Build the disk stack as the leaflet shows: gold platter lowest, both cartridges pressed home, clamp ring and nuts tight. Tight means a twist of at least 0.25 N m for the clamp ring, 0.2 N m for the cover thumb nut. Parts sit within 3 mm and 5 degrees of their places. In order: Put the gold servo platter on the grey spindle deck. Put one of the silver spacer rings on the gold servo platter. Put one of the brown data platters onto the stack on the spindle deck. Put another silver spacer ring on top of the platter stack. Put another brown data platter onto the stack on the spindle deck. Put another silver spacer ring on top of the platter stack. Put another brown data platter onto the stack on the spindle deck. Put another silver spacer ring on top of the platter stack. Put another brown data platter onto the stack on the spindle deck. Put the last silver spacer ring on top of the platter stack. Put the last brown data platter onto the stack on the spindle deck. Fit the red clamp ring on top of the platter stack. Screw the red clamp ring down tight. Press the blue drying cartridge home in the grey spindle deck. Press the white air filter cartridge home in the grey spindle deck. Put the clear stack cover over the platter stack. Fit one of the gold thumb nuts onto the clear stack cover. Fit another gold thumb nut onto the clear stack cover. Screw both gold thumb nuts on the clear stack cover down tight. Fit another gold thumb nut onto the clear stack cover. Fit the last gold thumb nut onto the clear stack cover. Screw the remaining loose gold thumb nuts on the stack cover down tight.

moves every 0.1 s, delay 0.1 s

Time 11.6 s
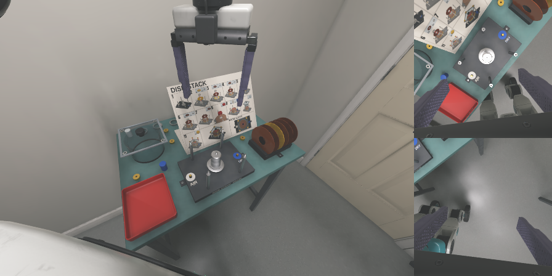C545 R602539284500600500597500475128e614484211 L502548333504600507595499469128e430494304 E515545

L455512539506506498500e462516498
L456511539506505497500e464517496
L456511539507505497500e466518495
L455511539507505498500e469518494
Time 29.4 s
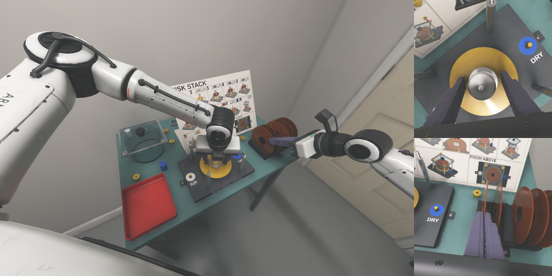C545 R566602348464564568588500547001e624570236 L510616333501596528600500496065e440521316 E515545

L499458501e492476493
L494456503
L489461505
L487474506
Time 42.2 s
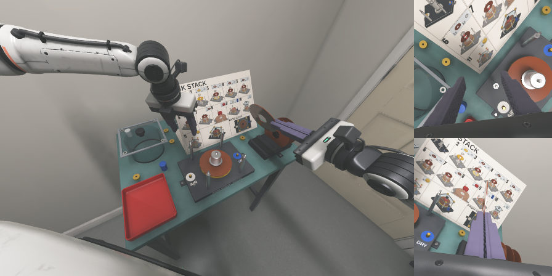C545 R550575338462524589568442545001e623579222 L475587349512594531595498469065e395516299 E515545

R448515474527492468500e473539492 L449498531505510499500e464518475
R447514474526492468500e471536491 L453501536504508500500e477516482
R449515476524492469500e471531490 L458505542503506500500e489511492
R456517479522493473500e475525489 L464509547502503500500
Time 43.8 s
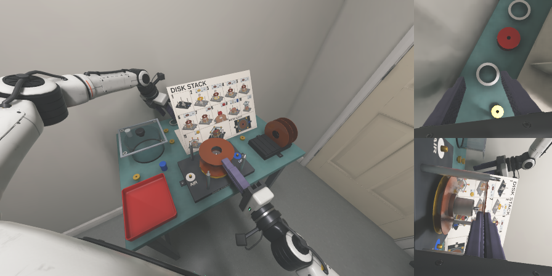C545 R515598321454500589500400500001e600604208 L451618408519592535589500454065e418541314 E515545

L506513504
hold
hold
hold
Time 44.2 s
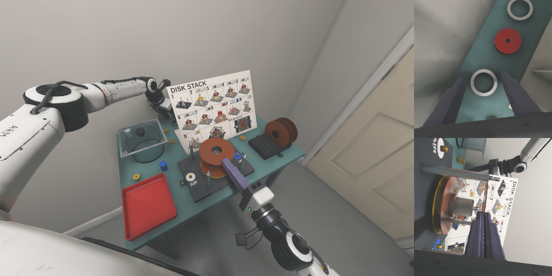C545 R515598321454500589500400500001e600603208 L454623410519591536589500454065e421543315 E515545

R500504500 L499504499
R500509500 L499508499
R500512500 L500510499
R500513500 L500508500500500500476
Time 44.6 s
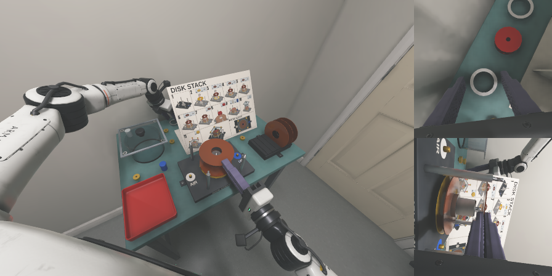C545 R516601321454500589500400500001e598605206 L453625409519591536589500454065e421545315 E515545

R500512500 L500504500
R500513500
R500516500
R500519500500500500510
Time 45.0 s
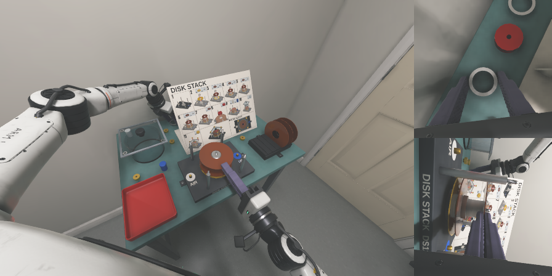C545 R515607321453500589500400500001e592608201 L454627409519591536589500454051e421545315 E515545

R500515500500500500507
R500509500
R500504500
hold
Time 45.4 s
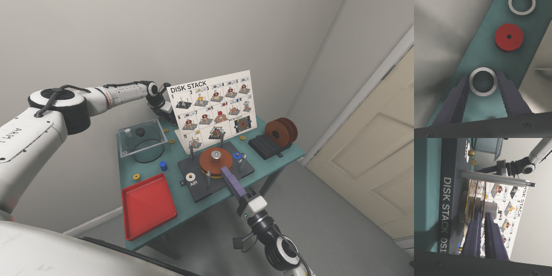C545 R515612321453500588500400500006e586610197 L453627409519591536589500454050e421545315 E515545

L499494500
L498485498
L493472495e483479496
R500500499 L486462490e474472491
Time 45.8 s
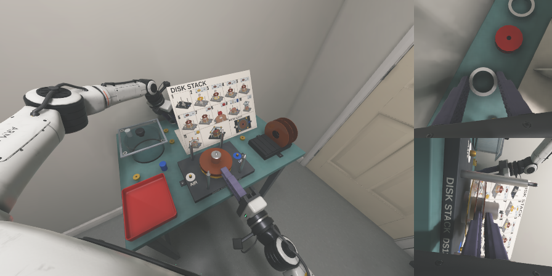C545 R515612321453500589500400500006e586610197 L453622409519591536589500454050e417541314 E515545

R503500494 L477457483e464472485
R507499487 L470456478e459472478
R512499479499501501500 L470457473e460476476
R519498477497501502500 L476460469
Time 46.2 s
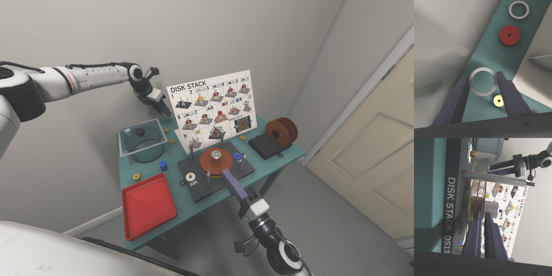C545 R517612318453500588500400500006e586609193 L444606402519591537589500454050e405531308 E515545

R527495489493503507500 L491468463
R534491506488506512512 L507476456
R542489520481509518500 L520484451
R550488527476511521500 L527489448
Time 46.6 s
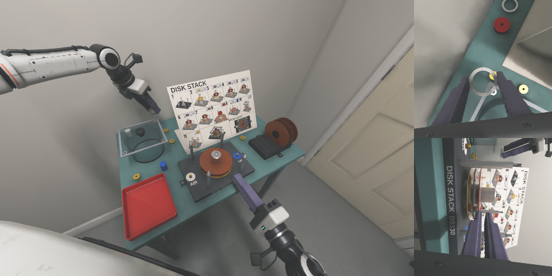C545 R530609315459507591514402514006e604599194 L440590384518591537589501454050e387524294 E515545

R553488529474512522500 L532491448e488493485
R552487529474512523500 L536492450
R550488528475511523500 L540495456
R548488527476511522500 L543498463
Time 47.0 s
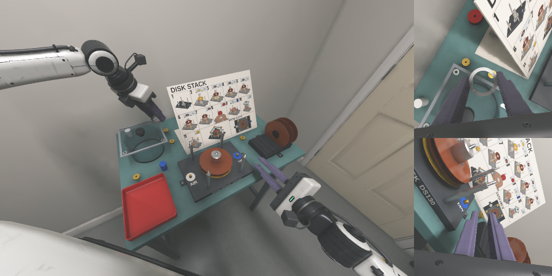C545 R553604328469530590550424542018e624579210 L454586362518591537589501454050e384522290 E515545

R546488525477511520500 L545499469
R543487523478510520500 L546501474e525485519
R542487523478510520500 L548502477e530483521
R542487523478510520500 L550502478e535485522
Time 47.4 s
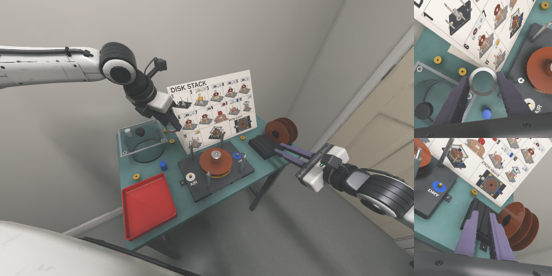C545 R573599338471550581576460552018e631563219 L474586349518591536589501454050e394516298 E515545

R537488523480509519500 L551503478e540488523
R525495524484507516500 L553502477e546487522
R514502523488505512500 L553504476e549488519
R504508518493503506500 L547507479
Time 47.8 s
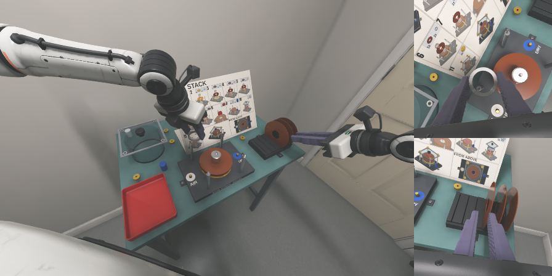C545 R587595348466562571587492549018e630560228 L494587340518591536589501454050e408511306 E515545

R498508512 L536513484
R497505506500501500500 L521521491
L509526496
R500501500 L502523499
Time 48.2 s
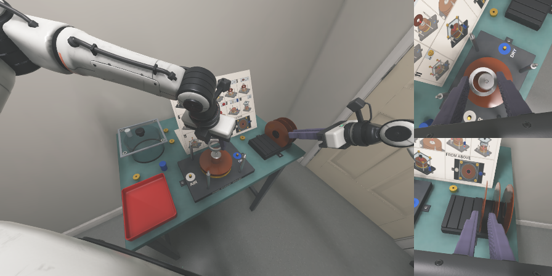C545 R587598353464564568588500547018e628562235 L510595333518591536589500454050e426512312 E515545

L500516500
L500507500
L500502500
hold
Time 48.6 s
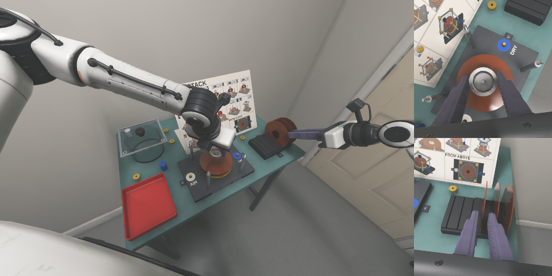C545 R587598353464564568589500547018e628562234 L510600333519591536589500454050e426515313 E515545

hold
R499502502 L500503501
R498505505 L500507501e504501501
R496508508 L500511501e504501501
R495510509 L500513500e504505502
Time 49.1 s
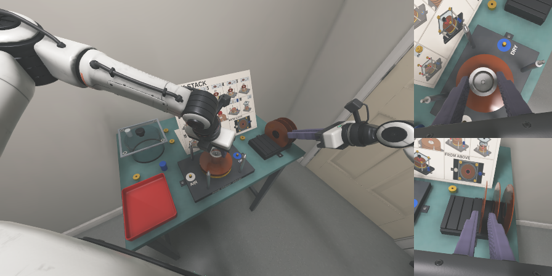C545 R587599355464564568589500546018e627564236 L510603333519591536589500454050e427515313 E515545

R495508508 L500517500
R497506506500500500482 L500520500500500500515
L500516501
R500501501 L500510501
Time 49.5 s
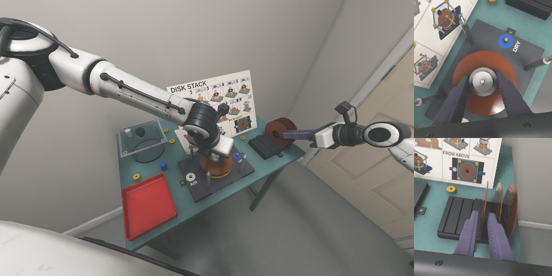C545 R585602358464564568588500547018e625565239 L510609333519591536589500454050e429519315 E515545

hold
L500502499
hold
hold
hold
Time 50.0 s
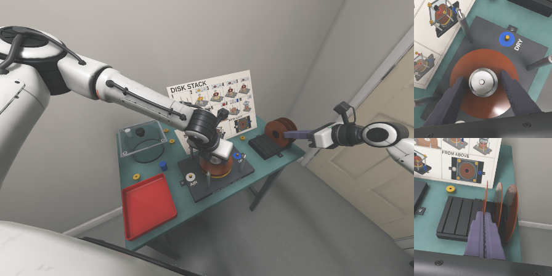C545 R585603358464564568588500547001e625565239 L510612333519591536589500454065e429521315 E515545

R500499500 L500498500
R500493500 L500493500
R500485500 L500486500
R501475500503500501500 L500473500
R501465499506500503500 L498462500e492478492
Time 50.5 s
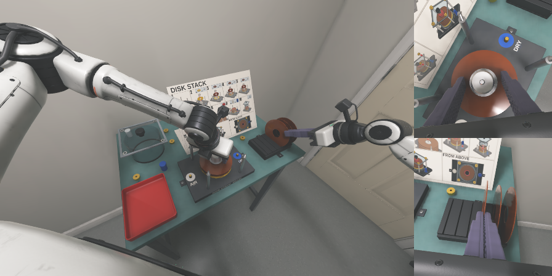C545 R585598358464564568588500547001e626563238 L510608333519591536589500454065e427517314 E515545

R501453497511500506500 L489460498500499500500e484477489
R500445496516500507500 L477465497500497500500e474481486
R493451493518498504500 L461477495500496500500
R484463489519497498500 L449488493500495500500
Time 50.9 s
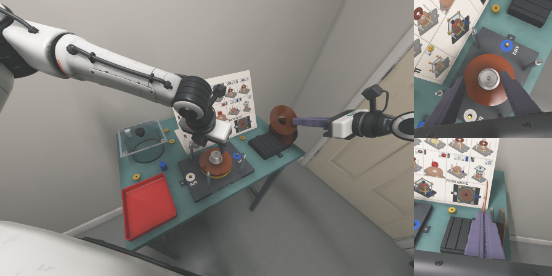C545 R585581357460550577589499546001e628561233 L505593333518591537590500456065e421510310 E515545

R471483484520496489500 L443495493500494501500
R459499479520494481500 L441497493500493501500
R451509476520493477500e493525488 L441499492500493500500e446514465
R449511476521493475500e486538491 L442499493500494500500
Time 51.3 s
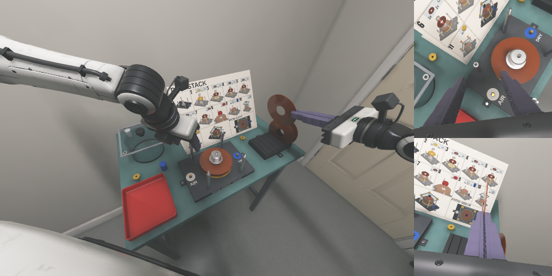C545 R571572349461531587581467548001e629566223 L478589329515591539594500465065e392514295 E515545

R449512475521493474500e482541492 L442498493500494501500
R448512475522493473500 L440498493500494501500
R447512474522493473500 L439498492500494501500
R446511473522493473500 L439499492500493501500
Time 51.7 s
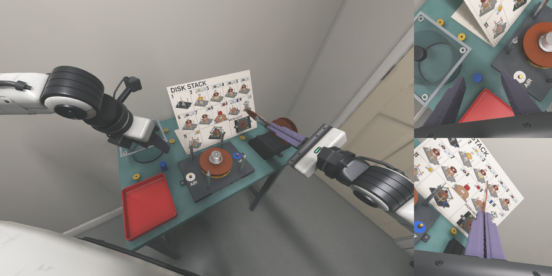C545 R548578337461517590555425538001e620584219 L453588326512591540596499473065e371530273 E515545

R447512473522494473500 L439498493500493501500
R448513474522494473500 L439498493500493502500
R452514477520494476500 L439498493500493502500e497547451
R461517481516495481500 L439498493500493501500
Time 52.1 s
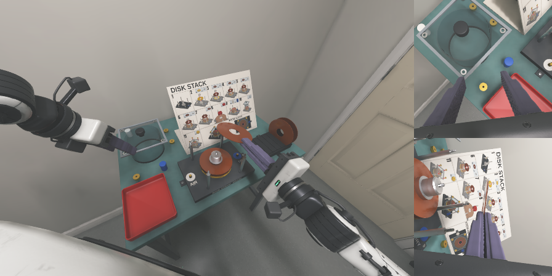C545 R525583326457504590516402512001e607599215 L427587322508591541598500482065e365552249 E515545

R475525487510496488500 L438498493500493501500
R489531494504498494500 L438498492500493501500e509527466
R497528498501499498500 L438498492500494501500e508516469
R500520500 L438498493500494501500e505504471
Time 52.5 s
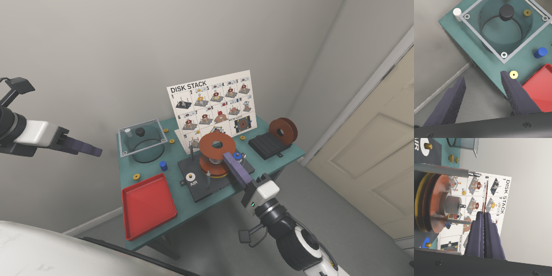C545 R515594321453500588500400500001e599604207 L401585319505590542600499491065e369564232 E515545

R500511500500500500500 L443498493500493501500e504501479
L451498494500494501500e502495483
L464499496500496502500e500492487
L478499498500497502500
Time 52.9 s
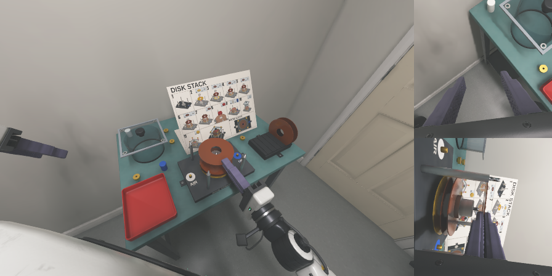C545 R515598321453500588500400500001e597605205 L379585316501590543600499499065e370563224 E515545

L489499500500498501500
L496500500
hold
hold
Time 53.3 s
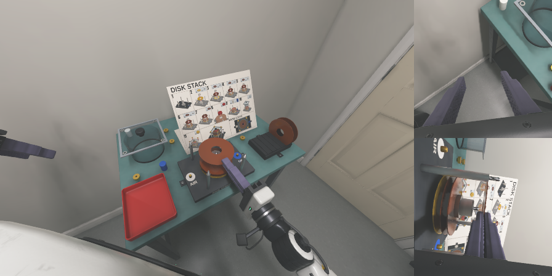C545 R515598321453500588500400500001e597605206 L375584316500591542600500501065e370563223 E515545

R501505500
R501511500
R500513500
R500513500
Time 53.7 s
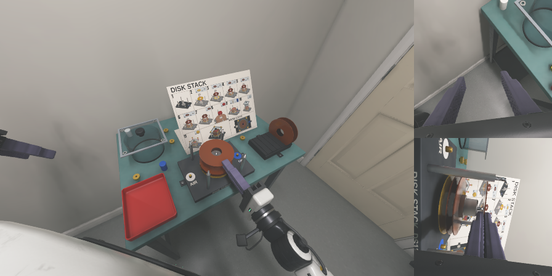C545 R516602321453500588500400500001e595606203 L375584316499591542600500501065e370563223 E515545

R500514500
R500516500500500500510
R500513500500501500507
R500509500
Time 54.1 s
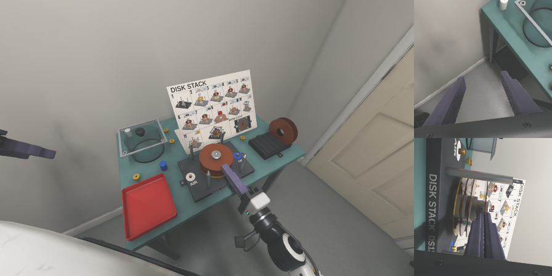C545 R516608321453500588500400500001e589609199 L375584316499591542600500501065e370563223 E515545

R500505500
hold
R500500500
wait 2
R501500499
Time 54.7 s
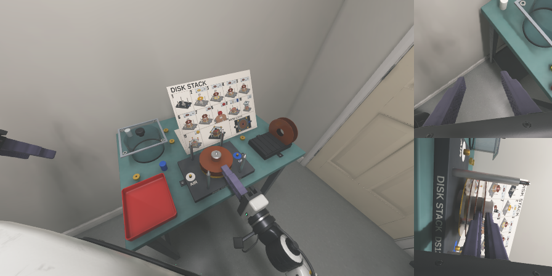C545 R516609321454500589500400500006e587609198 L375584316499591542600500501065e370563223 E515545

R503500494
R506500488
R512499481499500501500
R517497477497501503500
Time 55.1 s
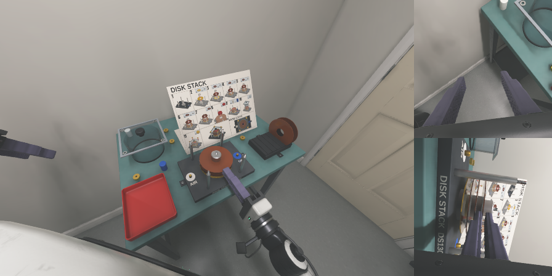C545 R519609316454500589501400501006e589607192 L375584316499591542600500501065e370563223 E515545

R524491486491504509500
R530485500485507516500
R533480512479509522500
R535478517475511525500
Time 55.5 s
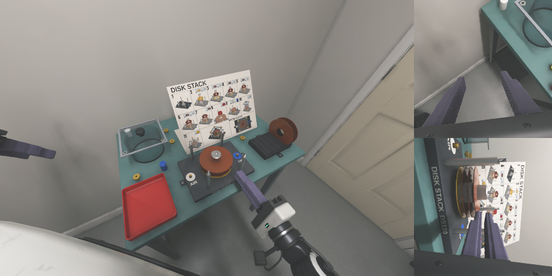C545 R531603315461510591524405521006e603599193 L375584316499591543600500501065e370563223 E515545

R535478518473511526500
R535479518473511526512
R535479517473511526500
R534478516473512526500
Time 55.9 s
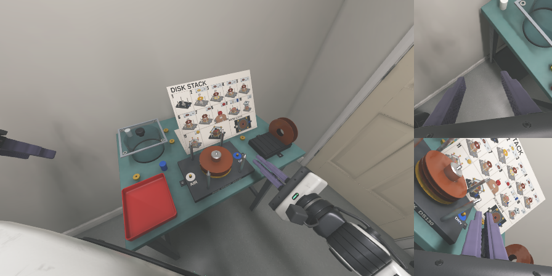C545 R547593322468533589561436546006e618588208 L375584316499591543600500501065e370563223 E515545

R533478517473512526500
R533480520473512525500
R535484526473512521500
R536488534474511516500
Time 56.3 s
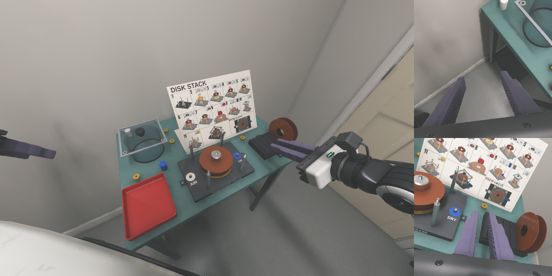C545 R560585330468553579584478550018e624579219 L375584316499591543600500501065e370563223 E515545

R534497542477509508500
R530506545481507500500
R526510543484506495500
R522510538487505494500
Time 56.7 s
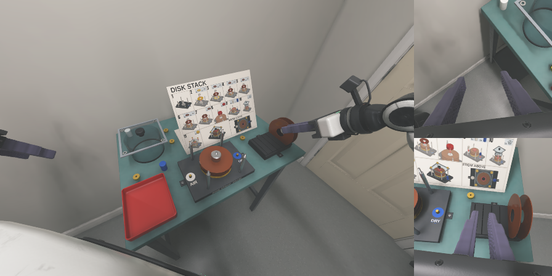C545 R576586350472575560591502541018e618570248 L375584316499591542600500501065e370563223 E515545

R516508528492503495500
R511506517495502496500
R506503508
hold
